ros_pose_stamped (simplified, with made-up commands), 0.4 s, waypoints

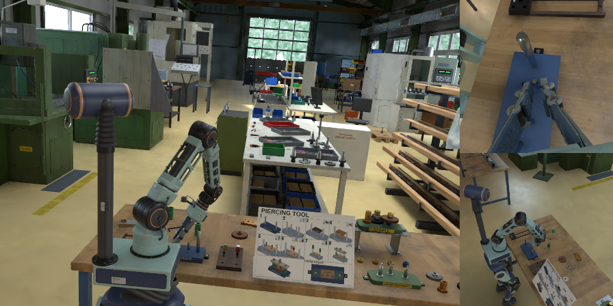R 340 -55 72, -19 52 -83, 93 36 0, 16. Base. Camera -1385 -309 906, 97 3 -23, 4 -100 8
pose: {position: {x: 0.3402, y: -0.0552, z: 0.0717}, orientation: {x: -0.543, y: -0.789, z: -0.165, w: 0.236}}
gripper: {position: 0.0155}
base: {forward: 0.0000, left: 0.0000, turn_left: 0.000}

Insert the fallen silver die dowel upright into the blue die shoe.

pose: {position: {x: 0.3402, y: -0.0552, z: 0.0787}, orientation: {x: -0.544, y: -0.790, z: -0.162, w: 0.233}}
gripper: {position: 0.0218}
base: {forward: 0.0003, left: -0.0002, turn_left: 0.001}
